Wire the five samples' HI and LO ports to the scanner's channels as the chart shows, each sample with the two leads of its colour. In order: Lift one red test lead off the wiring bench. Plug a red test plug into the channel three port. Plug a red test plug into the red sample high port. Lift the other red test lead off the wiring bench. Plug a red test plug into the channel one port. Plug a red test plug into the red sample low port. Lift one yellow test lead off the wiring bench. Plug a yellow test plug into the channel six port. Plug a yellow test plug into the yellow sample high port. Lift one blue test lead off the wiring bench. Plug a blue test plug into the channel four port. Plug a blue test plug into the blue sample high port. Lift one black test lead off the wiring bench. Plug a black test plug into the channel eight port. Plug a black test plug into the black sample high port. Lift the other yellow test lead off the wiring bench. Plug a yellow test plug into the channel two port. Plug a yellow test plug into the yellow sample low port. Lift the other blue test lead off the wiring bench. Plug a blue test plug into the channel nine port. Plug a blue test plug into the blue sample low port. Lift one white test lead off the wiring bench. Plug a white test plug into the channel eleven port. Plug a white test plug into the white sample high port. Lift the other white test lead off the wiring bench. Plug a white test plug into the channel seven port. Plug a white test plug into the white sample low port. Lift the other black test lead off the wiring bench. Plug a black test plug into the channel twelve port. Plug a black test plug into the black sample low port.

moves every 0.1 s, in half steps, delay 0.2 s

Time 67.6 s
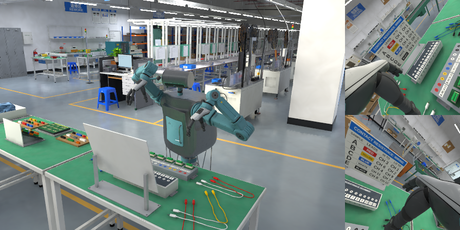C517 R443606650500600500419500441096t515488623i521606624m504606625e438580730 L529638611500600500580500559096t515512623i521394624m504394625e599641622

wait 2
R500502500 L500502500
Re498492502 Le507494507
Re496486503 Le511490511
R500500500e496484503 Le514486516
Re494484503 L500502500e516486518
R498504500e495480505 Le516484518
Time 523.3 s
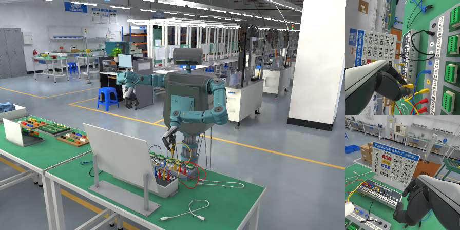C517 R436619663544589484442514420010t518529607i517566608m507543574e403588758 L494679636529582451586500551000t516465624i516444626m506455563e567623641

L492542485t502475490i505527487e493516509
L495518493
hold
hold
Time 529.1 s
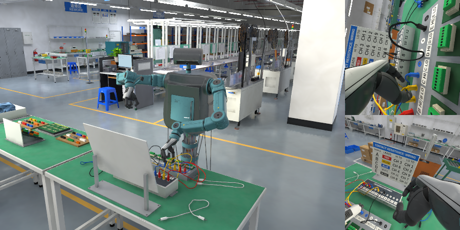C517 R436619663544589484442514420010t518529607i517566608m507543574e403588758 L491694634522586453586506551017t516474624i515428625m506456574e568632646

L505434513e500470486
L504424515e496466483
L504422517e496466485
L504428515
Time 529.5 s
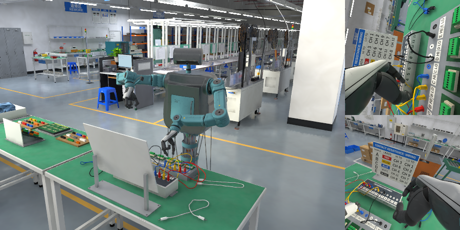C517 R436619663544589484442514420010t518529607i517566608m507543574e403588758 L492681636522586453586506551016t516474624i515432625m506456574e569627643

L505442511
L503462506
L502482502
hold
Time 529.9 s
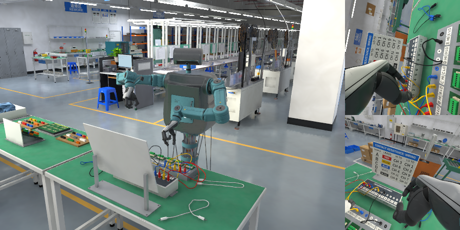C517 R436619663544589484442514420010t518529607i517566608m507543574e403588758 L493667639522586453586506551016t516474624i515432625m506456574e568621641

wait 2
Lt500502501i500497501
Lt499512502i499485502
Lt500526501i500476501
Lt500530499i500469498
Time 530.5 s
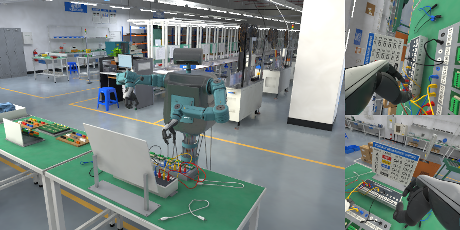C517 R436619663544589484442514420010t518529607i517566608m507543574e403588758 L493666639522586453586506551018t515476625i515430626m506456574e568620640

Lt500526497i501477497
Li501487497
Lt500507498
hold
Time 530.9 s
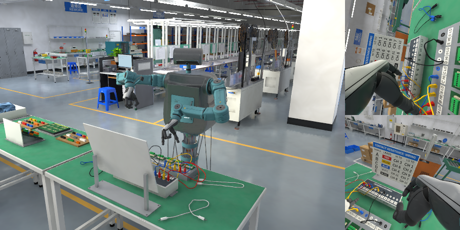C517 R436619663544589484442514420010t518529607i517566608m507543574e403588758 L493666639522586453586506551067t515508624i515397624m506456574e568620640

hold
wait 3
Rt500499502i499502504
Rt501491511i498511513
Rt500476517i498526517
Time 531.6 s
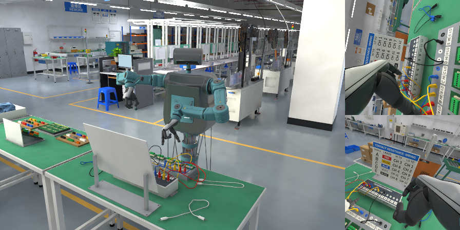C517 R436619663544589484442514420010t518529607i517566608m507543574e403588758 L493666639522586453586506551071t515512623i516396624m506456574e568620640

Rt499466514i499534511
Rt498472506i500524503
Rt498481499i501513498
Rt498491499
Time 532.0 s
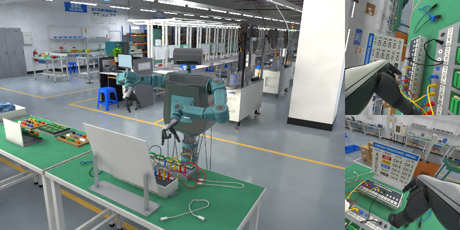C517 R436619663544589484442514420046t518507623i515592626m507543574e403588758 L493666639522586453586506551071t515512623i516396624m506456574e568620640

hold
Ri500501500
hold
hold
hold
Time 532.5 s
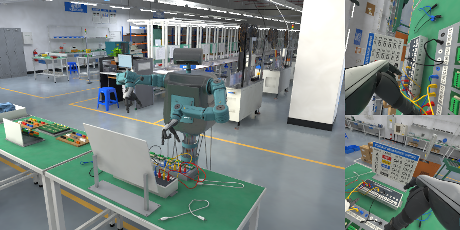C517 R436619663544589484442514420071t515488623i516606624m507543574e403588758 L493666639522586453586506551071t515512623i516396624m506456574e568620640

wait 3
Le500508504
L498500500e504538515
Le509566527
Le510578537
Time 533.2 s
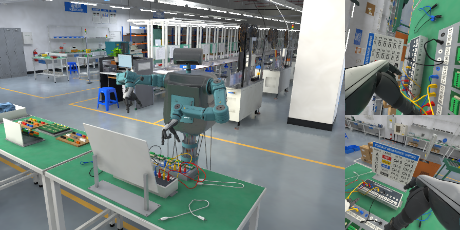C517 R436619663544589484442514420072t515488623i516606624m507543574e403588758 L493666639522586453586506551071t515512623i516396624m506456574e568621640

Le509578545
Le504578553
Le499574558
Le494572562
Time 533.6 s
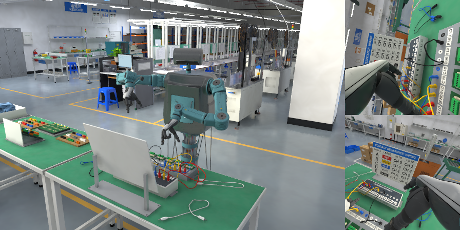C517 R436619663544589484442514420072t515488623i516606624m507543574e403588758 L493666639522586454586505551071t515512623i516396624m506456574e570636648

Le488568567
L500500502e483564574
Le478558580
Le473552585
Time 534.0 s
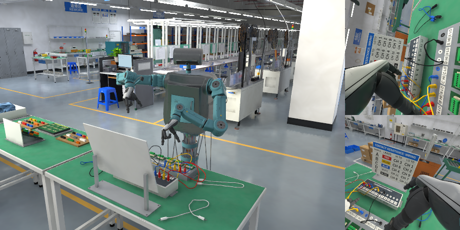C517 R436619663544589484442514420072t515488623i516606624m507543574e403588758 L493666639522586454586505551071t515512623i516396624m506456574e569651660

L500500500e469546589
Le465538588
L500500500e475522559
hold
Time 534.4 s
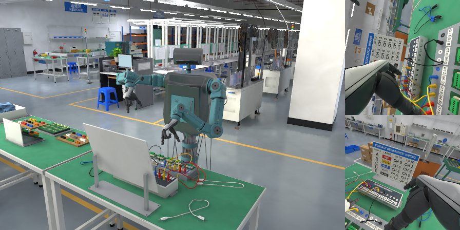C517 R436619663544589484442514420072t515488623i516606624m507543574e403588758 L493666639522586454586505551071t515512623i516396624m506456574e564662678

hold
hold
hold
hold
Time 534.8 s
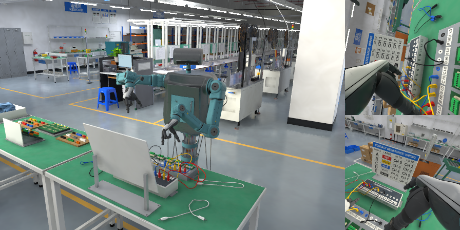C517 R436619663544589484442514420072t515488623i516606624m507543574e403588758 L493666639522586453586506551071t515512623i516396624m506456574e561665686

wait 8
Le506494485
Le520482450
Le530468421
Le531456413
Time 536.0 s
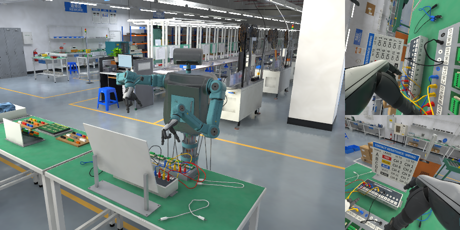C517 R436619663544589484442514420072t515488623i516606624m507543574e403588758 L493666639522586453586506551071t515512623i516396624m506456574e561665684

Le526450417
Le522444422
Le515440427
Le510436433
